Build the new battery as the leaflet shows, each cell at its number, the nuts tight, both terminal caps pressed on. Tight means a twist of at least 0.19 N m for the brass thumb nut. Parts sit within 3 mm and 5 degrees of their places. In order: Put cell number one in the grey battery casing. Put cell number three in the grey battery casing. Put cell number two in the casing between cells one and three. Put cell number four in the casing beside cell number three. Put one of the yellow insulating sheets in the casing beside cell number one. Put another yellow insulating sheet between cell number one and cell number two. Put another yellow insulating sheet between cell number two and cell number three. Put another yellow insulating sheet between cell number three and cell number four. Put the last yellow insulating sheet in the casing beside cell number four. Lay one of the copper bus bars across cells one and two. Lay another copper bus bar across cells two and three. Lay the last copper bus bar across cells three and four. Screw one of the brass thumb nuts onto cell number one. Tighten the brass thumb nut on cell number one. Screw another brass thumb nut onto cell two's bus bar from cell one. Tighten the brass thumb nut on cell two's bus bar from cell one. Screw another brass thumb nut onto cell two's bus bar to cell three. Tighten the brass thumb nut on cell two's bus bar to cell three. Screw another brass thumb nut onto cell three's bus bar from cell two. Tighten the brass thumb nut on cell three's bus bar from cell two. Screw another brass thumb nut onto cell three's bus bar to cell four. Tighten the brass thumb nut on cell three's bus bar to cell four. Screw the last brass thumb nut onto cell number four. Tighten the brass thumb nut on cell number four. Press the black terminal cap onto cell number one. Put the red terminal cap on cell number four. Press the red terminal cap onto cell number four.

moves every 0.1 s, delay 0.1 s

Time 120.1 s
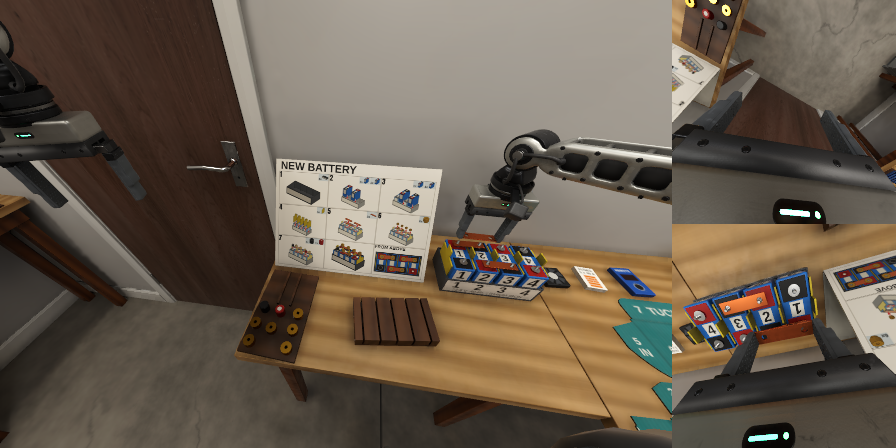C542 R589597344500600500401500517075e617530280 L402556327500600500401500483110e381518260

R560506503
R546512503
R529516502
R514513501
R504508500
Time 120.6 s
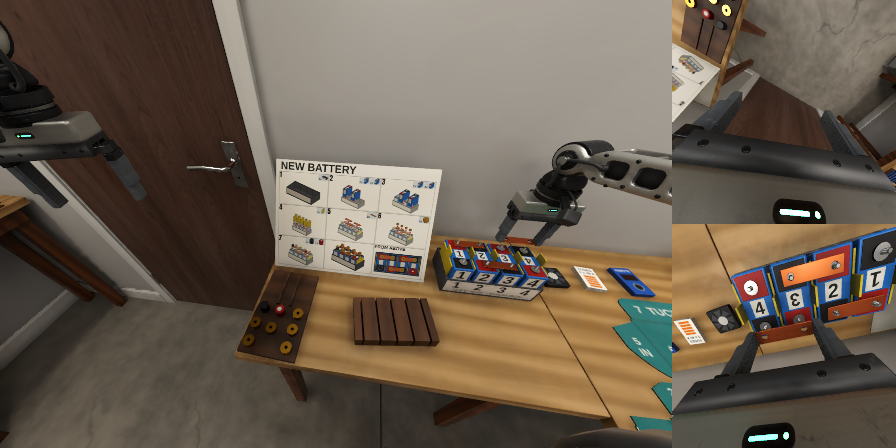C542 R613602345500600500401500516075e620532275 L402556327500600500401500483110e381518260

hold
R499501500
hold
hold
R499504500
R499508500
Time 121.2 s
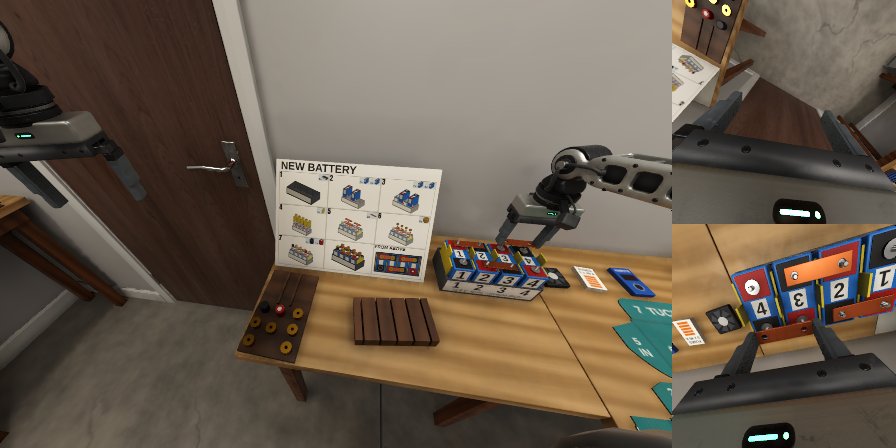C542 R613604345500600500401500516075e620533275 L402556327500600500401500483110e381518260

R500511500
R500511500
R500509499
R500505500
R500502500
